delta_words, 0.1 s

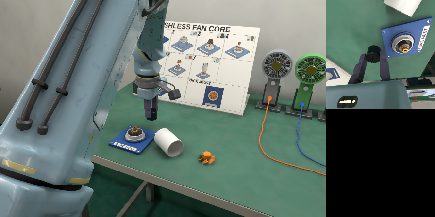R -41 357 665, 0 100 1, -45 1 -89, 31. Camera 421, 0 46 89, 100 0 0

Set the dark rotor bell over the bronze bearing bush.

R left 25 up 13 near 31 tipaway 0 close 3
